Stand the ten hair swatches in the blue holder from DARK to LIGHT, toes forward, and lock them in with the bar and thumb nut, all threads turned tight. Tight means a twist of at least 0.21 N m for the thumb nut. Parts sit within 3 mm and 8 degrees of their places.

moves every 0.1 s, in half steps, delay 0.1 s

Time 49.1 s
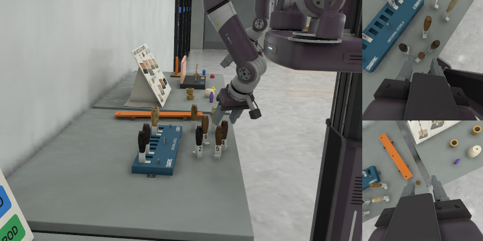C517 R550559669442579520533501594046e586445649 L536584534479581555594500535046e521474506

hold
hold
hold
L502498500500502500500
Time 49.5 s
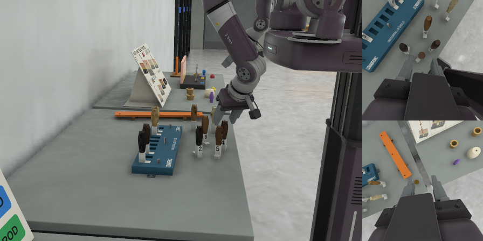C517 R550559670442579520532500595046e586445649 L536584534479581555594500535046e521474506

hold
hold
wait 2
R501496496 L499500496
R501496494 L499502496
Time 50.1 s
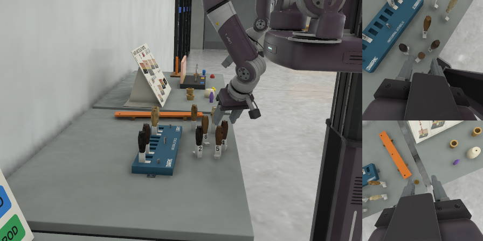C517 R550559670442579520532500595046e586445649 L536584534480581555594500535046e521474506

R501498494
hold
L502498498
hold
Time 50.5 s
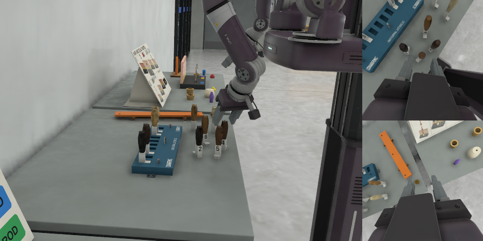C517 R550559669442579520532500595046e586445649 L536584534480581555594500535046e520474505

L500506500500498500500
L498526511500496500500
L496544519500494500500
L494546522
L493538518500496500500
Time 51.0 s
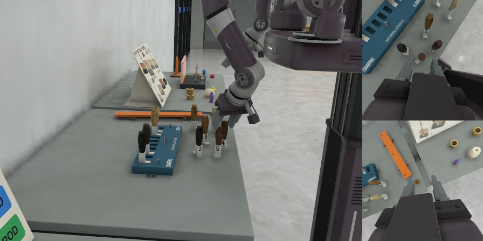C517 R550559669442579520532500595046e586445649 L534592538478581554593500537046e521482512

L494526513
L498516509
L498508502
hold
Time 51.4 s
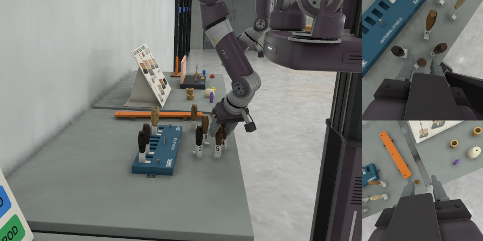C517 R550559669442579520532500595046e586445649 L533596540478581554592500539046e521486516

hold
L500498498500500500466
hold
L502498500
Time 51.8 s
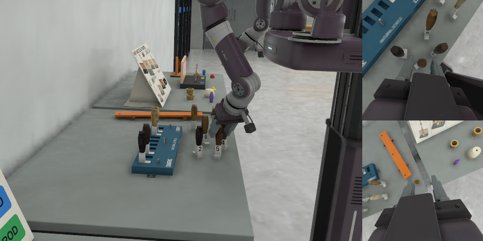C517 R550559669442579520532500595046e586445649 L533596540478581554592500539026e521486516

hold
hold
hold
L500468498
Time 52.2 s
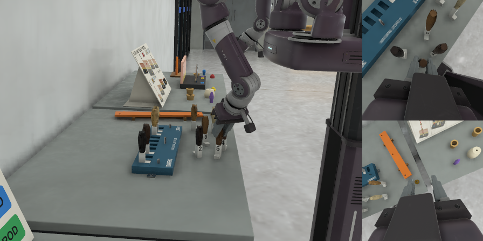C517 R550559669442579520532500595046e586445649 L533596541478581554592500539022e521486517

Re500500498 L498434498e498436498
L492410500
L484400501
L468400504
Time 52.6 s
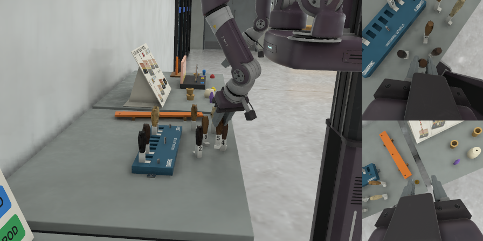C517 R550559669442579520532500595046e586445649 L532582541478581554592500539022e523467516

L451406508
L426428509502492500500
L406452510502480500500
L392478511502470502500
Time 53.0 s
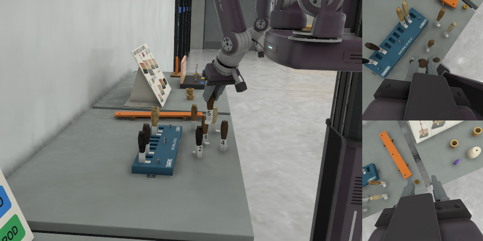C517 R550559669441579520532500595046e586445649 L517563542474581552589499545022e527448513

L388496512500464502500
L388508512500462500500
L390512512500462500500
L398514508498462502500
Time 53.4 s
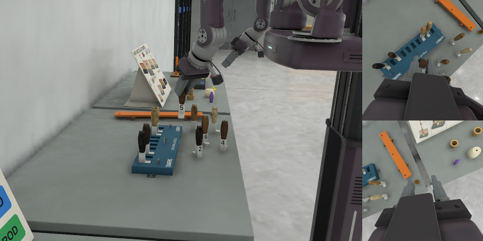C517 R550559669442579520532500595046e586445649 L493565545462581544574499567022e525450517

L405512507498460502500
L420510508498460502500
L432510507500462502500
L444512505500462502500
